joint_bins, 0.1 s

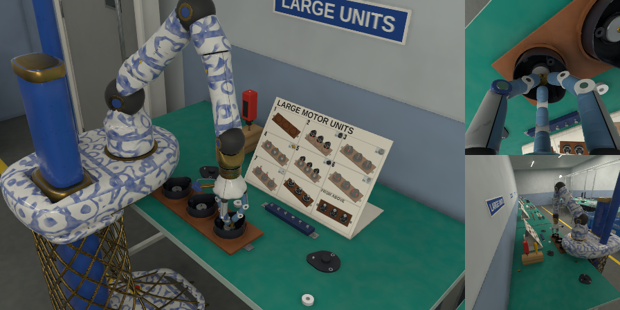R joints 58 36 -19 128 33 21 -130, 150 -339 58, 0 1 -100, 90 43 0, 13, tips 0 -13 147, 15 8 147, -12 7 147. Torso joints 588. Base. Camera -548 -1073 871, 60 62 -51, 72 -69 1

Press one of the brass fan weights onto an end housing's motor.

128 128 128 128 128 128 128 4 128 129 128 127 127 128 129 127 128 128 128 128 128
